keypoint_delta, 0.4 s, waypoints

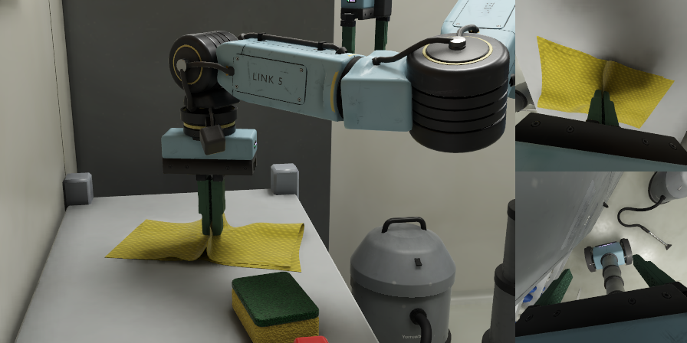R 204 181 1331, 0 100 0, 61 0 79, 110. L -60 325 826, 0 100 -1, -99 0 12, 2. Camera 1314, 0 29 96, 100 1 0

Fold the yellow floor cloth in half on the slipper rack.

L500476501504500499495500500
